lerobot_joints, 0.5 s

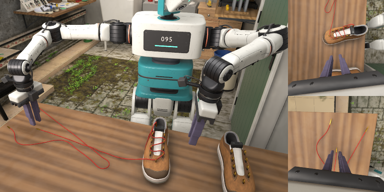R joints 102 82 -111 87 -88 81 111, 411 -544 55, 0 -1 -100, -96 27 0, 20. L joints 111 27 -110 78 -64 78 136, 539 123 167, 0 -14 -99, -100 0 0, 24. Torso joints 318. Base. Camera 1118 31 695, -83 -11 -54, -14 99 1
{"right_j1.pos": 102.3, "right_j2.pos": 81.7, "right_j3.pos": -111.0, "right_j4.pos": 86.8, "right_j5.pos": -88.3, "right_j6.pos": 81.3, "right_j7.pos": 110.6, "right_grip.pos": 16, "left_j1.pos": 110.5, "left_j2.pos": 26.7, "left_j3.pos": -109.9, "left_j4.pos": 77.7, "left_j5.pos": -64.4, "left_j6.pos": 78.4, "left_j7.pos": 136.3, "left_grip.pos": 19, "t1.pos": 317.8, "forward.pos": 0.0, "left.pos": 0.0, "turn_left.pos": 0.0}

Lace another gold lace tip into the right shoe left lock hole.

{"right_j1.pos": 101.5, "right_j2.pos": 82.2, "right_j3.pos": -110.5, "right_j4.pos": 91.8, "right_j5.pos": -88.7, "right_j6.pos": 80.8, "right_j7.pos": 113.3, "right_grip.pos": 16, "left_j1.pos": 110.6, "left_j2.pos": 26.7, "left_j3.pos": -109.9, "left_j4.pos": 77.8, "left_j5.pos": -64.4, "left_j6.pos": 78.4, "left_j7.pos": 136.3, "left_grip.pos": 19, "t1.pos": 317.8, "forward.pos": -0.1, "left.pos": 0.0, "turn_left.pos": 0.0}
